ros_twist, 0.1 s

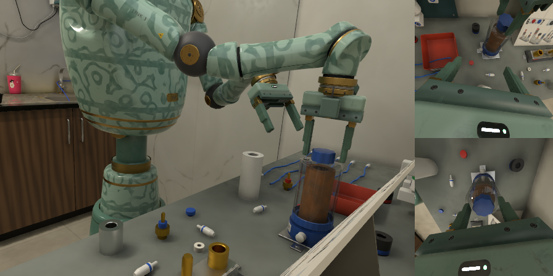R 578 -100 995, 0 0 -100, 100 -10 0, 61. L 470 19 1017, 57 -37 -74, -55 -84 0, 95. Base. Camera 597 -728 1144, -40 89 -23, 90 43 8

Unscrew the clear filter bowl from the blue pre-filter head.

right_twist: {linear: {x: -0.003, y: 0.003, z: -0.002}, angular: {x: -0.03, y: 0.00, z: -0.03}}
right_gripper: {position: 0.021}
left_twist: {linear: {x: 0.000, y: 0.000, z: 0.000}, angular: {x: 0.00, y: 0.00, z: 0.00}}
left_gripper: {position: 0.095}
cmd_vel: {linear: {x: 0.000, y: 0.000}, angular: {z: 0.00}}
